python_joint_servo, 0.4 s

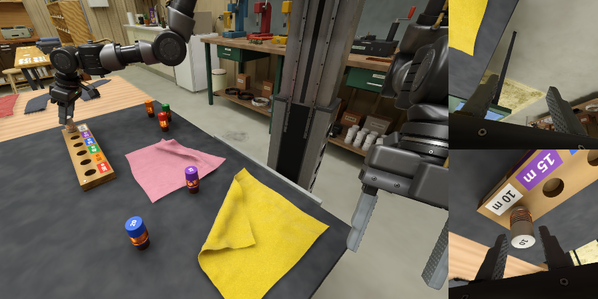R joints 16 13 39 72 4 -67 -3, 495 -628 879, 32 -29 -90, 66 75 0, 42. L joints -11 0 5 120 2 -80 0, 432 298 946, 49 6 -87, -11 99 0, 66. Torso joints 945. Base. Camera 650 229 1189, -63 -53 -57, -63 78 -2
right.servo_j([0.288, 0.220, 0.680, 1.250, 0.066, -1.169, -0.054])
right.gripper.move(0.042)
left.servo_j([-0.191, -0.007, 0.082, 2.102, 0.037, -1.391, -0.006])
left.gripper.move(0.066)
torso.move(0.945)
base.move(0.000, 0.000, 0.000)

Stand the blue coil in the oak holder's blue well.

right.servo_j([0.208, 0.121, 0.588, 1.562, 0.077, -1.350, -0.056])
left.servo_j([-0.191, -0.003, 0.079, 2.101, 0.039, -1.391, -0.003])
